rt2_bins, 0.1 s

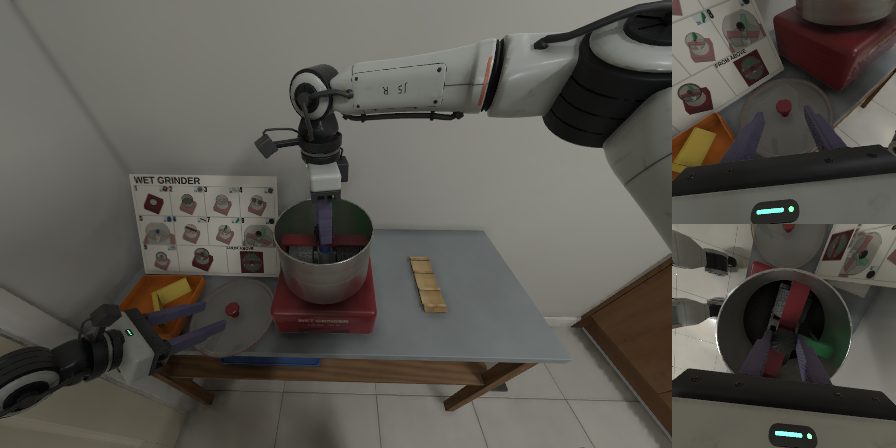R 504 -41 251, 0 0 -100, 100 1 0, 43. L 444 242 71, 56 -54 -63, -70 -72 0, 70. Base. Camera 153 -13 579, 74 -11 -66, -15 -99 0

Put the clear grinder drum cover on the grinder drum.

0 128 128 128 128 128 159 148 128 128 128 128 128 128 116 128 128 128
